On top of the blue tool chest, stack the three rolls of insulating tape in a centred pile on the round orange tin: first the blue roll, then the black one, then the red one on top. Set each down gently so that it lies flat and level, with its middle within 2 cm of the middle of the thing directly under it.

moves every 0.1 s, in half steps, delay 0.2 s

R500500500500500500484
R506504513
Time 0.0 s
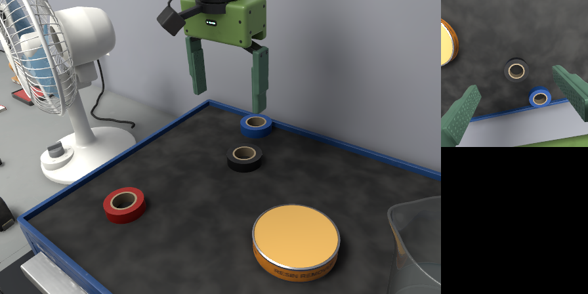C534 R504566380500600500423500563104e419441332

R514512533
R522526554502500499500
R528540567505500496500
R531548570507500494500
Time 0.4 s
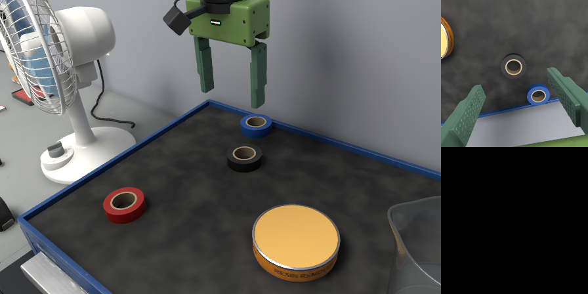C534 R507569386500600500423500563088e422444337

R529556571507500494500
R529558569508500493500
R531558568508500493500
R526548559508500493500
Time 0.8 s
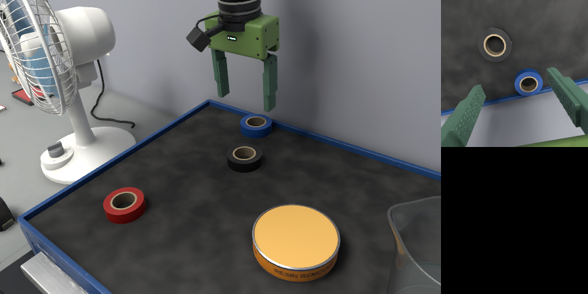C534 R514580401504600505423500563088e430453346

R520536546508500493500
R512518526507500494500
hold
hold
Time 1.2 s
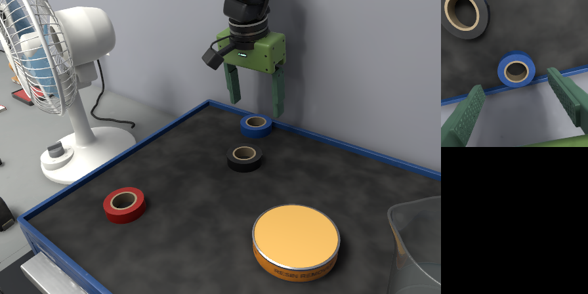C534 R518588411508599510423500563088e434458352

R500498500
hold
R498518501
R498546501
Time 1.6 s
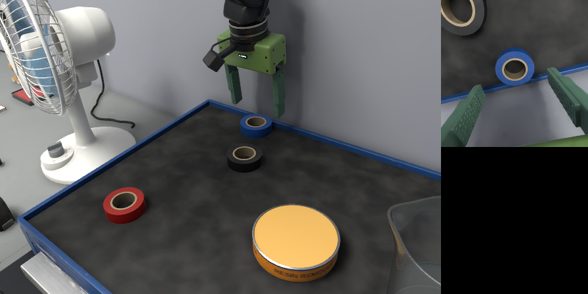C534 R518588411509599511423500563088e434458352

R501558502
R501548502
R500528500
R500512500
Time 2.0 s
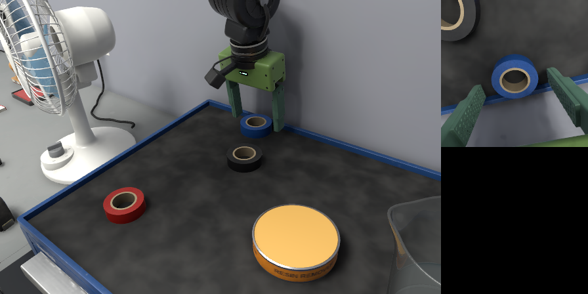C534 R518598412509599511423500563088e438463355

hold
hold
R500500500500500500460
R500500500500500500460
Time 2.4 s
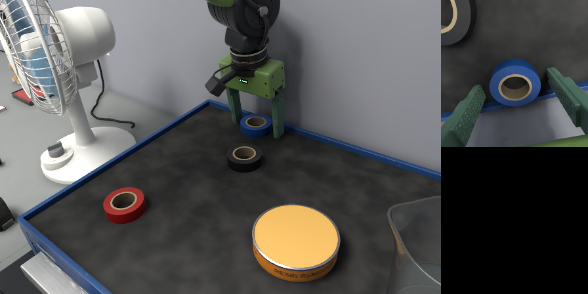C534 R518599412509599511423500563088e438463355

R500500500500500500460
R500500500500500500460
R500500500500500500460
R500500500500500500490
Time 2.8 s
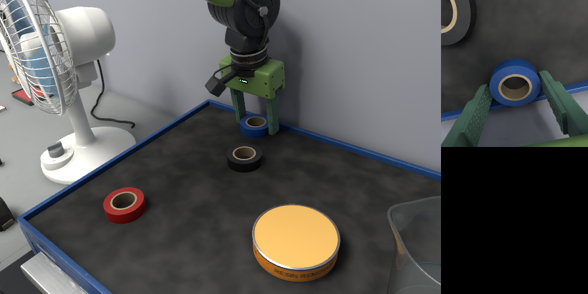C534 R518600412509599511423500563061e438463355

R500500500500500500490
R497484497500500500490
R491462492
R472450477
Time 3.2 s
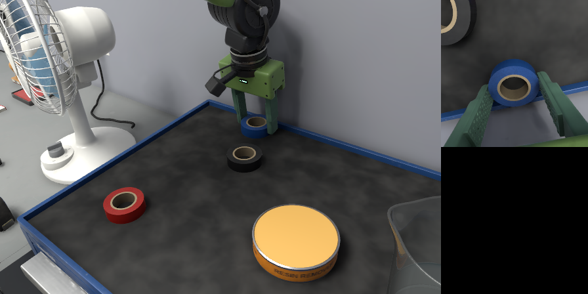C534 R518599412509599511423500563061e438463355

R448454457
R431460443
R425468437
R436484444
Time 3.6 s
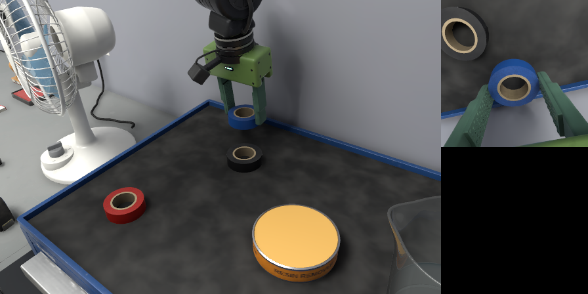C534 R508589403509599511423500563061e428452347

R450494456
R470502476
hold
R498502499
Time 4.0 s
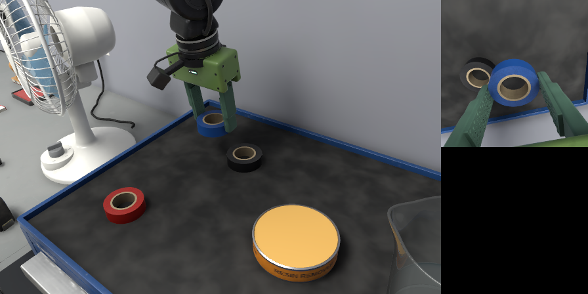C534 R497587394509599511423500564061e421446342

R500500500
hold
B500500495
B500500481
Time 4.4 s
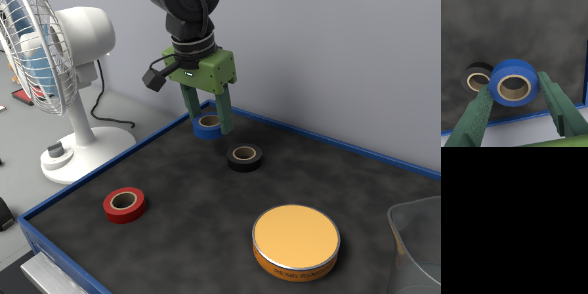C534 R496587394509599511423500563061e420445341

B500500464
B500500449
B500500439
B500500435
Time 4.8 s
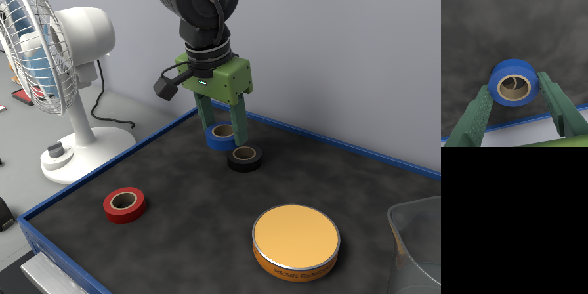C534 R507587378510599510429500571061e426445332

B500500437
B500500445
B500500459
B500500477
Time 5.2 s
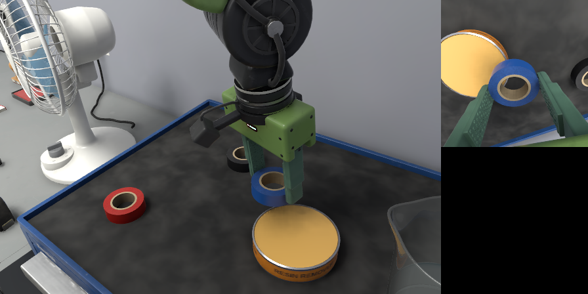C534 R522587343511599508443500582061e434445314

hold
hold
hold
hold
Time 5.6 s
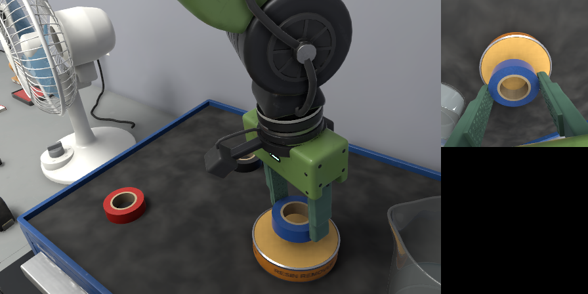C534 R525587335512599507447500585061e436445310

hold
R501516502
R499530504
R501530504
R500518500
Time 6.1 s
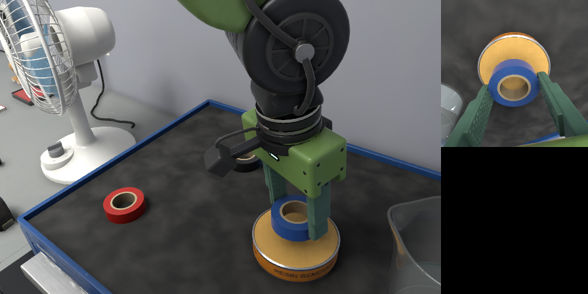C534 R525589336512599507447500585061e437446310

hold
hold
hold
R500502500500500500528
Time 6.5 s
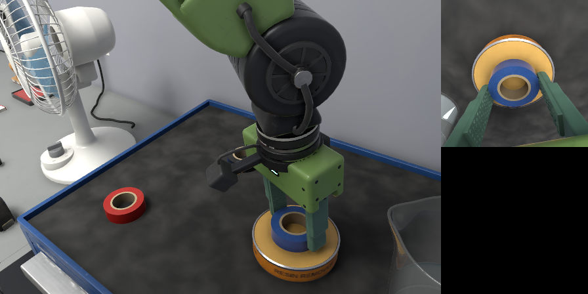C534 R525592336512599507447500585061e439447311

hold
hold
hold
hold
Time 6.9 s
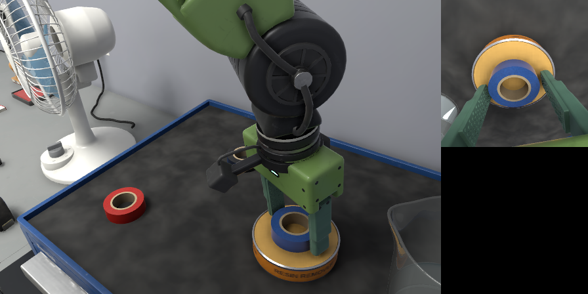C534 R525593336512599507447500585084e439447311

hold
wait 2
R498476507
R493454519
R483452549499500502500
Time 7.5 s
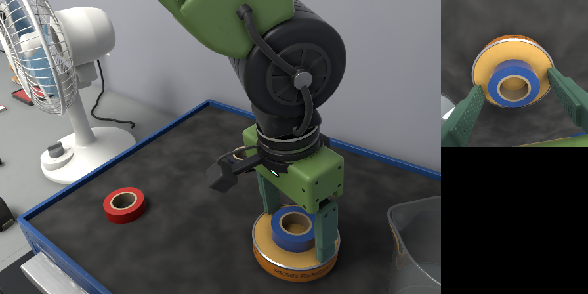C534 R525592336511599507447500585089e439447311

R478470580497500505500
R473488600495500506500
R471494600495500506500
R473500600496500507500
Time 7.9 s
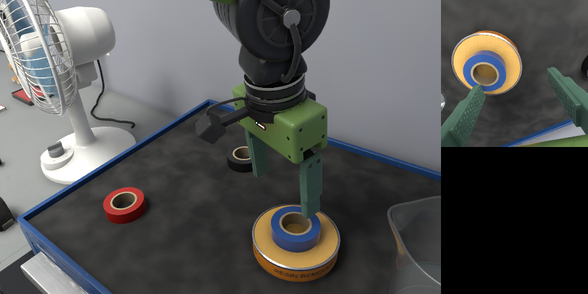C534 R520584351509599505447500585089e432445318

R471508600496500507500
R471512600496500507500
R472516596498500507500
R478518575497500505500
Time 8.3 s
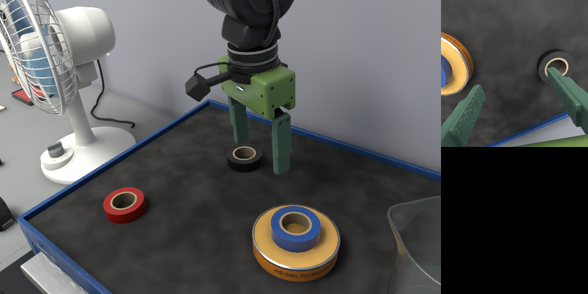C534 R514585373504600502447501585089e432448331

R484518553497500505500
R491508528
R498504509
hold
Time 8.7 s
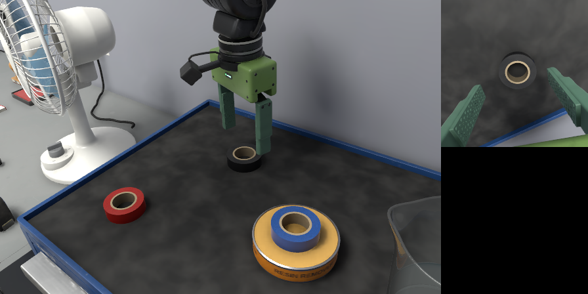C534 R510588385501600500447501585089e433451339

hold
R499528498
R499552498
R502556499
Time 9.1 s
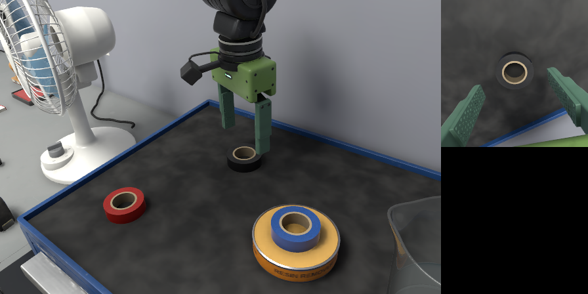C534 R510590385501600500447500585089e434452340

R500538500
R498520499
R500508500
hold
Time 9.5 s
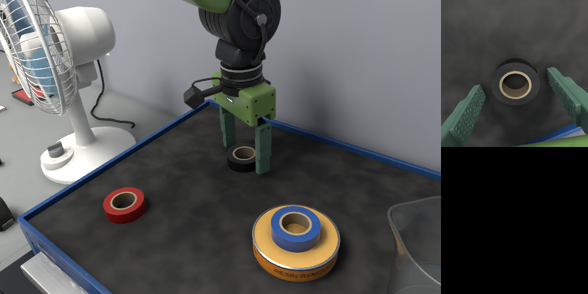C534 R510599385501600500447500585089e437456342

hold
R500500500500500500460
R500500500500500500460
R500500500500500500460
R500500500500500500460
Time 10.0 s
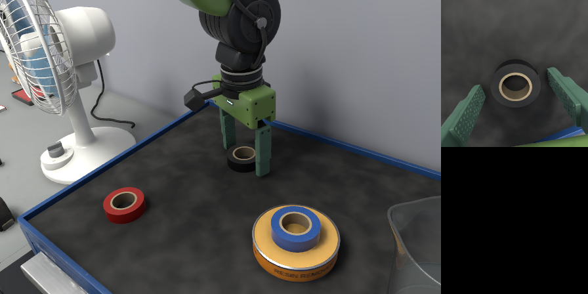C534 R510599385501600500447500585086e438456342

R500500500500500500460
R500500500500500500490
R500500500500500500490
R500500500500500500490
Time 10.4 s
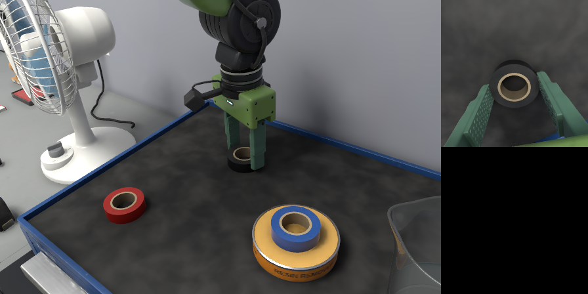C534 R510599385501600500447500585060e438456342

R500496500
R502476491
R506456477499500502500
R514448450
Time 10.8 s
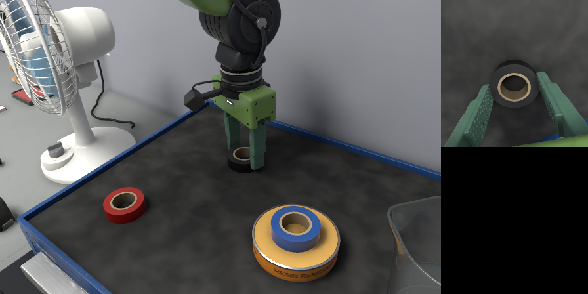C534 R510598385501600500447500585059e437455341

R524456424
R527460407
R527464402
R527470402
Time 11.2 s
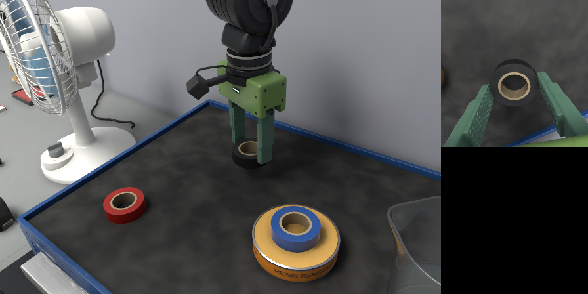C534 R513589375500600500447500585061e435451334

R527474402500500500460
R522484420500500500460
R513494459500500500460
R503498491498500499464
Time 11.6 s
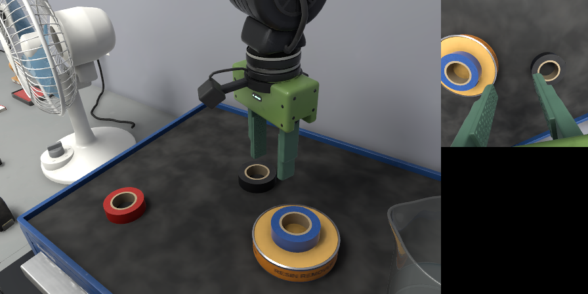C534 R520582351499600500447499585042e435447319

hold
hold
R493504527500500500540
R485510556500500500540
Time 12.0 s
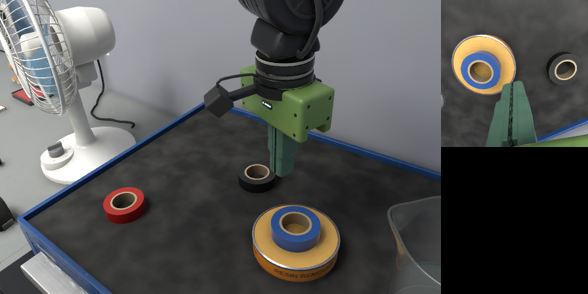C534 R521581349500600500447500585000e435447318

R478520582500500500540
R476526588502500499540
R479526577500500500540
R485520555500500500540
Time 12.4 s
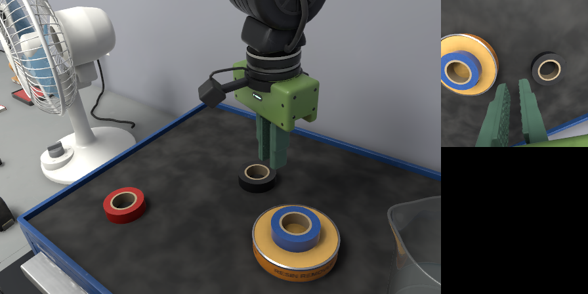C534 R517584361500600500447500585028e435449327

R491512528502500499539
R497504509
hold
hold
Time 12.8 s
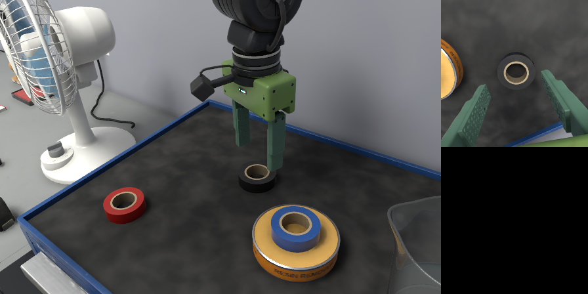C534 R515588371500600500447500585079e435450332

R500526500
R502552499
R502556501
R500538500
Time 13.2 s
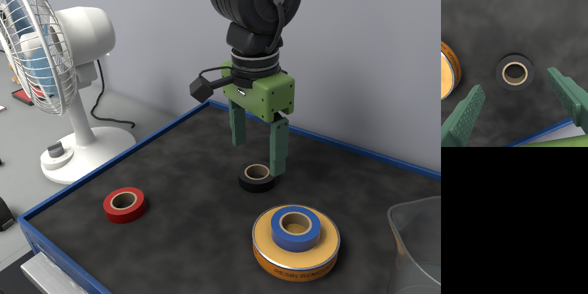C534 R515591371500600500447500585089e438452333

R498518501500500500500
R500508500
R500502500
hold
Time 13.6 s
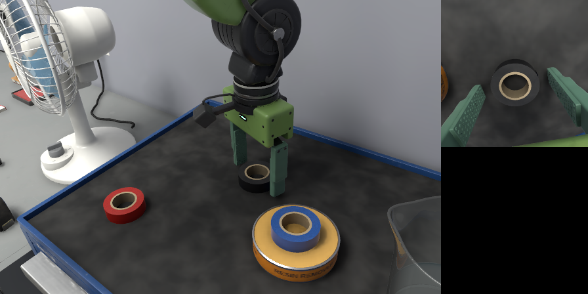C534 R515599371500600500447500585089e440455334

R500500500500500500460
R500500500500500500460
R500500500500500500460
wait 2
R500500500500500500460
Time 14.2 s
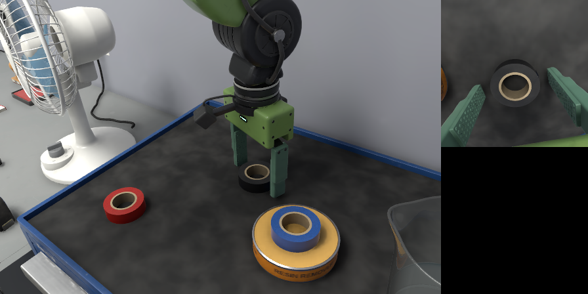C534 R515599371500600500447500585086e441455334

R500500500500500500460
R500500500500500500490
R500500500500500500490
R500500500500500500490
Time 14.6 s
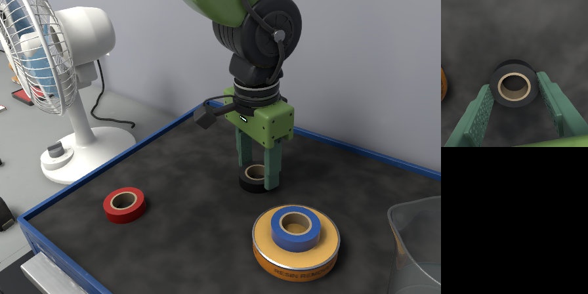C534 R515599371500600500447500585059e441455334

R500496500
R501474496
R504450486
R510438457
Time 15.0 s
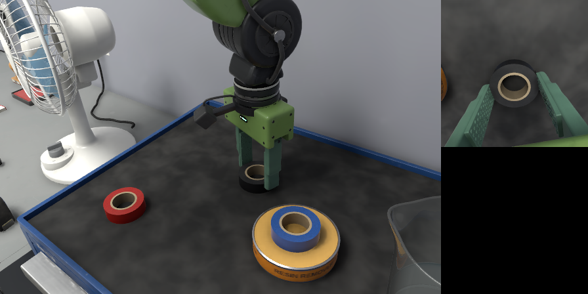C534 R515599371500600500447500585059e440455334

R519440432
R523450414
R525460407498500501500
R526472403
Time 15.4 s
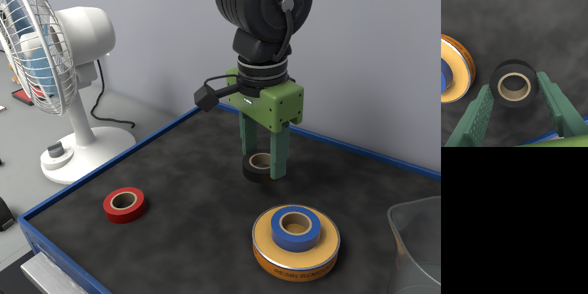C534 R518586361500600501447500585059e435448324

R526482405
R519494423
R513506446
R507508473
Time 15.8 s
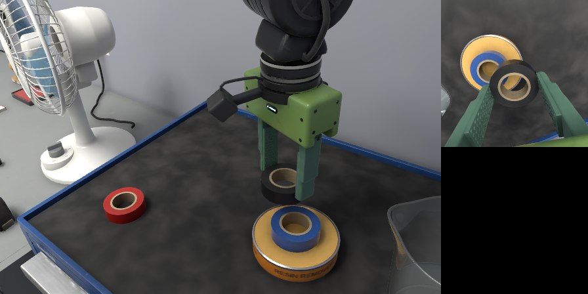C534 R522580343500600500447500585059e436446315

R503502491
R500498500
hold
R500504500
